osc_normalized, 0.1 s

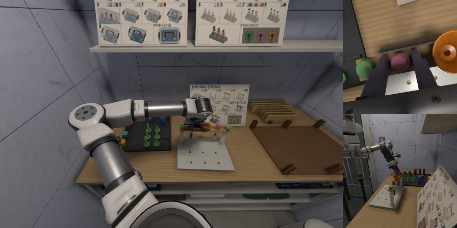R 705 -122 178, 46 -2 -89, -4 -100 0, 35. Base. Camera 255 -1 640, 76 -1 -65, -1 -100 0

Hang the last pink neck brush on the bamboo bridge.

[0.000, 0.000, 0.000, 0.000, 0.000, 0.000, 0.28, 0.000, 0.000, 0.000]
